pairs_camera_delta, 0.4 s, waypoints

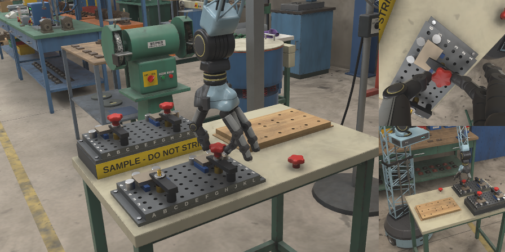R 77 52 1172, 6 93 35, 88 12 -45, 41, tips 0 -34 176, 30 98 175, 0 30 178, -30 98 175. Camera 570, -6 -93 -35

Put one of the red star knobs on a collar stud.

position x=+0 y=+1 z=-1 rotation rx=+0.0 ry=-0.3 rz=-0.1 grip=+5 thumb thumb_x=+0 thumb_y=-3 thumb_z=+0 index index_x=+0 index_y=+0 index_z=+0 middle middle_x=+0 middle_y=+3 middle_z=+0 ring ring_x=+0 ring_y=+0 ring_z=+0
